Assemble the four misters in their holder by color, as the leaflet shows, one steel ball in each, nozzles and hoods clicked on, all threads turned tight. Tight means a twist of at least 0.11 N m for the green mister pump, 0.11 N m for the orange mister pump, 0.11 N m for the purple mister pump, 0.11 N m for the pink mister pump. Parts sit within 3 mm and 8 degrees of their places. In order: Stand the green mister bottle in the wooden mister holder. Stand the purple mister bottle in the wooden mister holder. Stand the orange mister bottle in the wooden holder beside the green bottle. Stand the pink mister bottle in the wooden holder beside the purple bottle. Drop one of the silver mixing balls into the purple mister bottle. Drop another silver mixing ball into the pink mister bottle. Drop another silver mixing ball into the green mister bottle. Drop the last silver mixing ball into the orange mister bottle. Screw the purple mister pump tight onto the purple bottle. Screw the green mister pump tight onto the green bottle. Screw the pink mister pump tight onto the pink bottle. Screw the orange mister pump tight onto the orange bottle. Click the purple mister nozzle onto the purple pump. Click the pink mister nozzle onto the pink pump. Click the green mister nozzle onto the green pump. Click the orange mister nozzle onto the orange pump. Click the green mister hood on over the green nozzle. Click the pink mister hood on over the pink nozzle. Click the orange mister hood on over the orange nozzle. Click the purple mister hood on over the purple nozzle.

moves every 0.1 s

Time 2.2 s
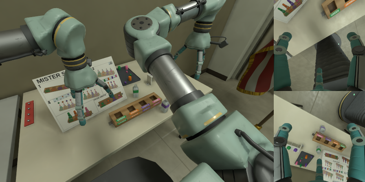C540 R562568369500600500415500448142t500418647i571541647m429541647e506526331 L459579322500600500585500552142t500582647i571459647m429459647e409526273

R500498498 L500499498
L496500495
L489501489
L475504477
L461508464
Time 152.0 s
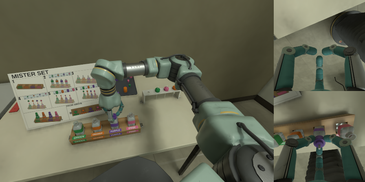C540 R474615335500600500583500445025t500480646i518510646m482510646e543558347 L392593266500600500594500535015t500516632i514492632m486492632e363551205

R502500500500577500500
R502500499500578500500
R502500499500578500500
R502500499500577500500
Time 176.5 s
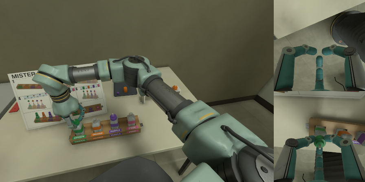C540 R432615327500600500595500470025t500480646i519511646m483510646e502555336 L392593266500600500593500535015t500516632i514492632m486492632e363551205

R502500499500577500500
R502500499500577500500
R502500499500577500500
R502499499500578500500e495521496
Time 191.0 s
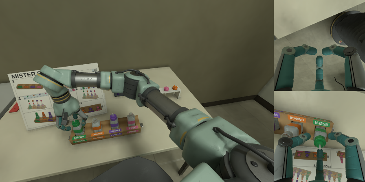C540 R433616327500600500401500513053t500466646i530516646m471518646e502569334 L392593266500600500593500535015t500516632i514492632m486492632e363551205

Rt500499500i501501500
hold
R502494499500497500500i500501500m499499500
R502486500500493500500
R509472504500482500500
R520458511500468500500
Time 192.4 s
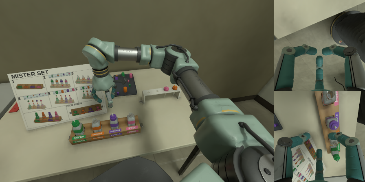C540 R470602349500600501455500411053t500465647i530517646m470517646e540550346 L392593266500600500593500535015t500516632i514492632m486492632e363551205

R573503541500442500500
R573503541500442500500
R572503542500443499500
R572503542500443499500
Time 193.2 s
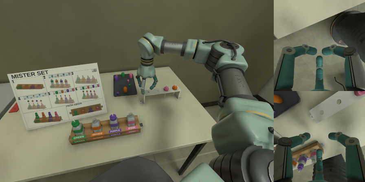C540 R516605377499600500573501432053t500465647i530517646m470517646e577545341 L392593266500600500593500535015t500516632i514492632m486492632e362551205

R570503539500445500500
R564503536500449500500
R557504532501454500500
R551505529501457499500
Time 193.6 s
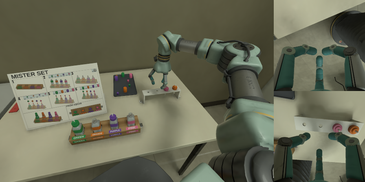C540 R537606389499600499599501484053t500465647i530517646m470517646e585544337 L392593266500600500593500535015t500516632i514492632m486492632e362551205

R543508525501464499500
R532511518501472499500
R521511511500482500500
R511508505500490500500
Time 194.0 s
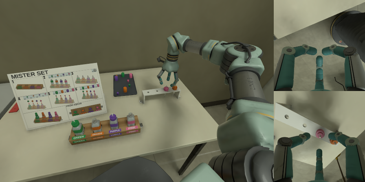C540 R549610397500600500598500518053t500465647i530517646m470517646e587546336 L392593266500600500593500535015t500516632i514492632m486492632e362551205

hold
hold
R499498498
hold
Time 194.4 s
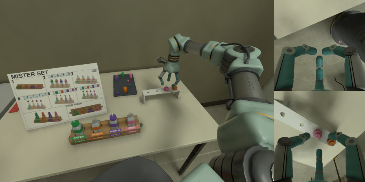C540 R551611397500600500598501522053t500465647i530517646m470517646e587546337 L392593266500600500593500535015t500516632i514492632m486492632e362551205

R499499498t500504500i497498500m503498500
R497502497t500505500i496498500m504498500
R495507496t500505500i496498500
R494516496t500502500
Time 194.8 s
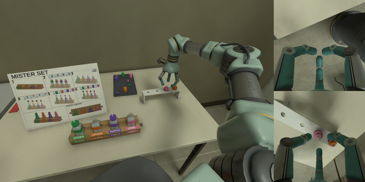C540 R550612397500600500598500522045t500470647i527516646m473515646e587547337 L392593266500600500593500535015t500516632i514492632m486492632e362551205

R496524497t500505498i494496498m506497498
R498525498t500502500i499499500m501499500
R500519498t500505499i495497499m505497499
R500510498t500498501i502501501m499501501
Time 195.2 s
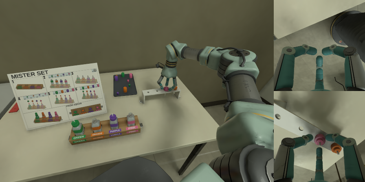C540 R549619397500600499598500522038t500473646i523513646m476514646e586550337 L392593266500600500593500535015t500516632i514492632m486492632e362551205

hold
hold
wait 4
R499498499
hold
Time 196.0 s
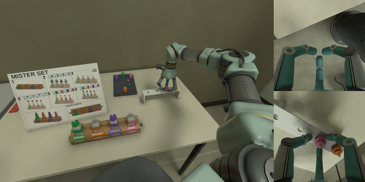C540 R549621396500600500598501522041t500471647i525514646m475514646e586551337 L392593266500600500593500535015t500516632i514492632m486492632e362551205

hold
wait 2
Rt500505500i493496500m506496500
Ri491495500m508495500
Rt500505500i496498500m504498500
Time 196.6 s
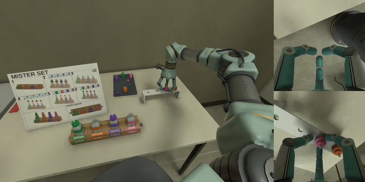C540 R549621396500600500598501522032t500475647i521512647m479512646e586551337 L392593266500600500593500535015t500516632i514492632m486492632e362551205

Rt500505500i496498500m504498500
Rt500503500i499500500m501500500
Rt500502499i494497498m505497498
Rt500505497i489494495m510495495
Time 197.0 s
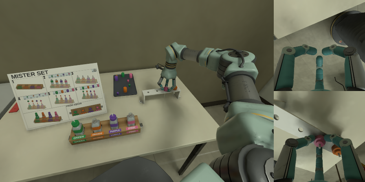C540 R548621396500600500598501522028t500478647i519511647m480511647e586551337 L392593266500600500593500535015t500516632i514492632m486492632e362551205

Rt500508496i486492493m513493493
R500495498i487493494m513494494
R500489498i488494494m512494495
R500474498500492500500
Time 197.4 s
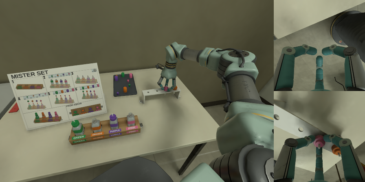C540 R548620396500600500598500522025t500479646i518510646m482510646e586550337 L392593266500600500593500535015t500516632i514492632m486492632e362551205

R500456499500479500500
R499443498500468500500
R497438496501464500500
R489448487500463500500
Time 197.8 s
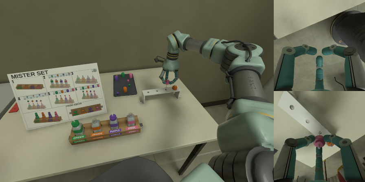C540 R548605396499600500588501548025t500479646i518509646m482510646e586543336 L392593266500600500593500535015t500516632i514492632m486492632e362551205

R476465474500462500500
R462480459500458500500
R450488447500453500500
R444490440500450500500
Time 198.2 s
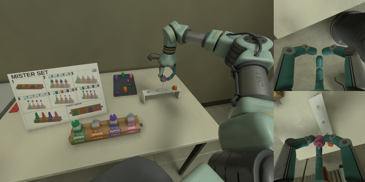C540 R538596386500600500558500582025t500479646i518509646m482510646e588538335 L392593266500600500593500535015t500516632i514492632m486492632e362551205

R441490437500448500500
R440490436499447500500
R440490436499446500500
R440490436499446500500
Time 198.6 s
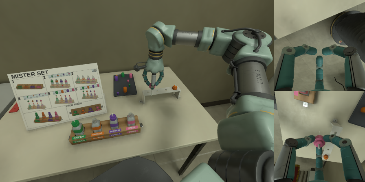C540 R519593366500600500502500600025t500479646i518509646m482510646e583534336 L392593266500600500593500535015t500516632i514492632m486492632e362551205

R441490437499447500500
R444491439499450500500
R449492444499454500500
R460498456500462501500
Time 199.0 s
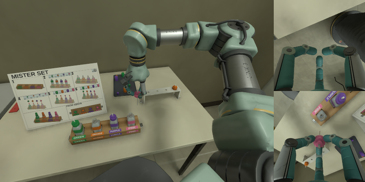C540 R500590346501600500447501585025t500479646i518509646m482510646e570529339 L392593266500600500593500535015t500516632i514492632m486492632e362551205

R475508471499472501500
R488513486499483501500
hold
R500504499500497501500
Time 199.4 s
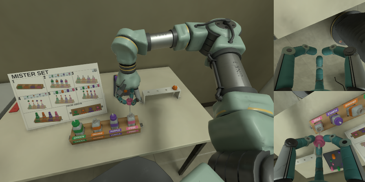C540 R494593339501600499427501568025t500479646i518509646m482510646e564529341 L392593266500600500594500535015t500516632i514492632m486492632e363551205

hold
R501499499
R501499499500500500500
R501500499
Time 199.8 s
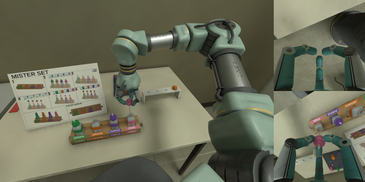C540 R494594339500600500426500568025t500479646i518509646m482510646e564529341 L392593266500600500594500535015t500516632i514492632m486492632e362551205

R502506500
R502515500
R502530500
R502541499
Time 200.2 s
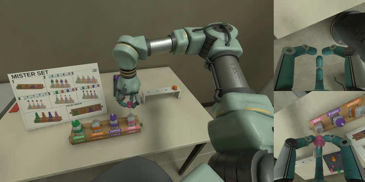C540 R494599339500600499426501568025t500479646i518509646m482510646e564532342 L392593266500600500593500535015t500516632i514492632m486492632e362551205

R502544499
R501540499
R501531499
R501522499500504500500
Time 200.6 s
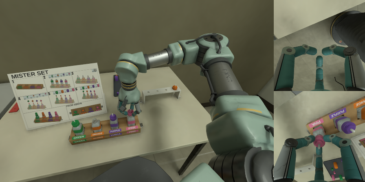C540 R494612339500600499426501568025t500479646i518509646m482510646e563539344 L392593266500600500593500535015t500516632i514492632m486492632e362551205

R501512499500524500500
R501505499500547500500
R501501500501566500500
R501500500500574500500i488496495m511493495
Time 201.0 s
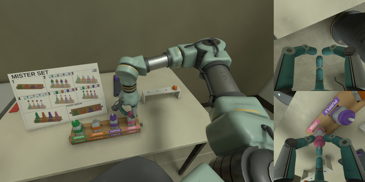C540 R494614339500600500467500594025t500479646i518509646m482510646e563543344 L392593266500600500594500535015t500516632i514492632m486492632e362551205

R501500500500577500500
R501500499500578500500
R501500499500578500500
R501500499500578500500
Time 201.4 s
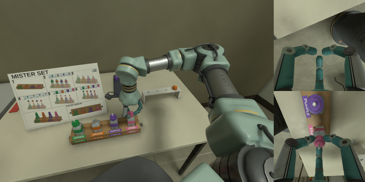C540 R494615339500600500550501587025t500479646i518510646m481510646e564547345 L392593266500600500593500535015t500516632i514492632m486492632e362551205

R501500499500577500500
R501500499500577500500
R501500499500577500500
R501500499500578500500
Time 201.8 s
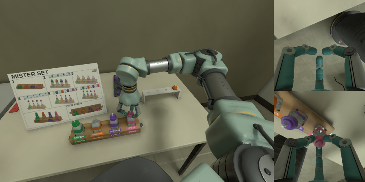C540 R494615339499600500598501519025t500479646i518510646m481510646e565552345 L392593266500600500593500535015t500516632i514492632m486492632e362551205

R502500499500578500500
R502500499500578500500
R502500499500578499500
R501500499500578499500
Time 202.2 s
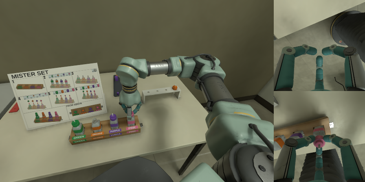C540 R494615339500600500578501438025t500479646i518510646m481510646e565557345 L392593266500600500594500535015t500516632i514492632m486492632e362551205

R501500499500578500500
R501500499500578500500
R501500498500577500500
R501500498500577500500
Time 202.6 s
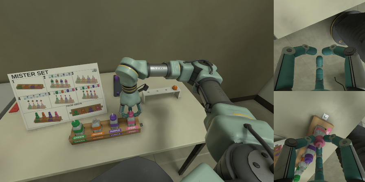C540 R494615339500600501504501400025t500479646i518510646m481510646e564563345 L392593266500600500594500535015t500516632i514492632m486492632e362551205

R501499498500577500500
R501499499500578500500
R501499499499578500500
R500500499499577500500
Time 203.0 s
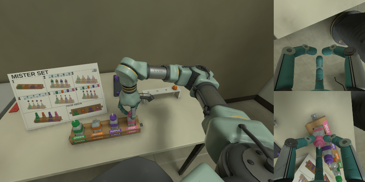C540 R494615339500600500426500432025t500479646i518510646m481510646e563569345 L392593266500600500593500535015t500516632i514492632m486492632e362551205

R500500499500577500500
R500499499500573500500
R500499499500553500500
R501499499500530500500
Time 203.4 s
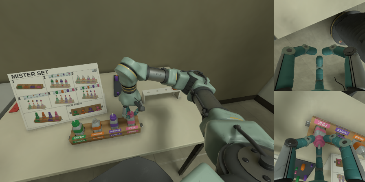C540 R494615339500600500400500500025t500479646i518510646m481510646e561575344 L392593266500600500593500535015t500516632i514492632m486492632e362551205

R501499499
hold
hold
hold
R501499499500496500500t500504499i494498498m506496498
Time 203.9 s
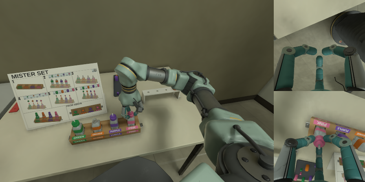C540 R494615339501600500400501505025t500479646i518510646m481510646e561575344 L392593266500600500593500535015t500516632i514492632m486492632e362551205

R501499499500490500500t500499500i499500500m501500500e500494501
R501499499500471500500t500498500i501501500m499501500
R501500499500451500500t500497500i502501500m498502500
R500499499500436501500t500497500i503501500m498502500
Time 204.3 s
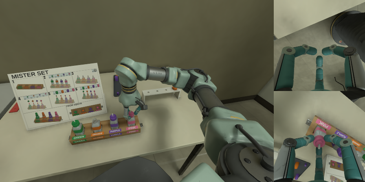C540 R494615339501600500404501471030t500476646i519511646m479511647e562573344 L392593266500600500594500535015t500516632i514492632m486492632e363551205

R500499499500430501500
R500498499500428500500i503501500m498501500
R501499500500427500500i502502500m499501500
R501499500500427500500t500499501m499501500
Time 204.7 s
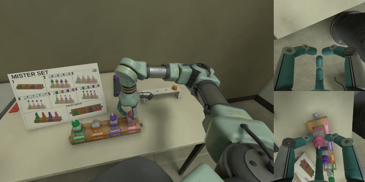C540 R494615339500600500454501411035t500475646i522513647m477512647e563566345 L392593266500600500593500535015t500516632i514492632m486492632e362551205

R501499500500427500500i501501500
R501498499500428500500
R501498499500427500500t500499500
R501498499500427500500
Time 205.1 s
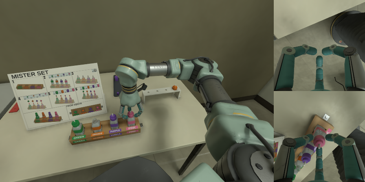C540 R494615339500600500533500406037t500473647i523513647m477513647e564560345 L392593266500600500593500535015t500516632i514492632m486492632e362551205

R501499499500427500500
R501499499500428500500
R501499499500428500500
R501498499500427500500
